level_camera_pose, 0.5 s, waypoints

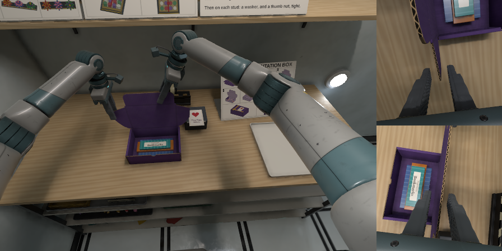R -118 508 592, -42 91 -3, -7 0 100, 30. L -340 592 576, 0 100 0, 8 0 -100, 30. Base. Camera 1576, 0 76 65, 100 0 0
R470627398458591497493500600030 L415648394500600500508500400030 B500500500

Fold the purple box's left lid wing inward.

R470628398460591497493500600030 B500499500
